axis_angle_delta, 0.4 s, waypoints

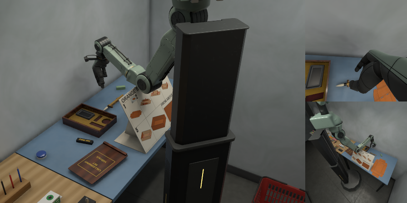R 595 274 153, -29 -6 -96, 95 11 -29, 20, tips 20 29 149, 20 84 149, 8 52 89, -13 49 79. Base. Camera -1051 508 1093, 80 -26 -54, -30 -95 2

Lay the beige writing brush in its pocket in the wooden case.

position: 0.9 -1.6 -0.6; rotation: 0.01 0.05 -1.00 26.4; gripper: 1.4; thumb: 0.0 0.1 0.0; index: 0.0 -0.2 0.1; middle: -0.1 0.1 0.1; ring: 0.0 0.0 0.1
base: 0.0 0.0 0.0
